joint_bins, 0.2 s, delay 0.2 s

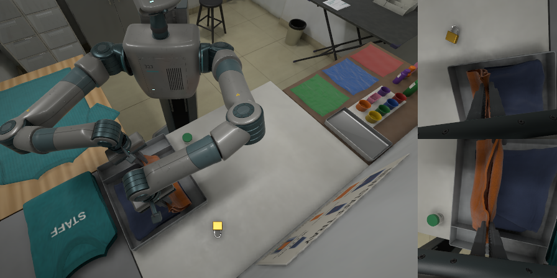R joints 86 34 -75 123 -81 94 -123, 463 -89 935, -9 15 -98, 53 -83 -17, 7. L joints 105 10 -106 81 -72 87 -81, 630 21 928, -7 12 -99, 53 -84 -14, 9. Torso joints 625. Base. Camera 833 168 1715, -52 2 -85, 2 100 1

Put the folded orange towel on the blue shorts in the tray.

121 136 128 124 126 124 114 9 123 119 126 113 127 130 123 5 128 128 128 128
